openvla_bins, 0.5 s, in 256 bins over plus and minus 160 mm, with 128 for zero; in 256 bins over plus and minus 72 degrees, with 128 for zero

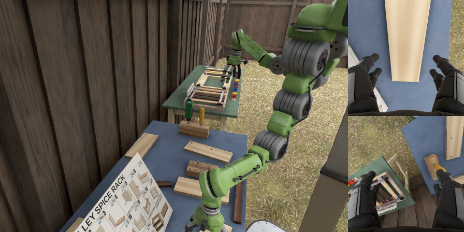R 365 -242 1505, -7 88 47, -68 30 -67, 126, tips 18 -74 147, 18 74 147, -18 74 147, -18 -74 147. L 107 422 789, -3 90 44, 85 25 -46, 116, tips 18 66 147, 18 -66 147, -18 -66 147, -18 66 147. Base. Camera 790, 3 -90 -43

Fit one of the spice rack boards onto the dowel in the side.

128 128 128 128 128 128 255 128 128 128 128 128 128 128 128 128 128 128 128 128 139 132 128 128 128 236 128 128 128 128 128 128 128 128 128 128 128 128 128 128 128
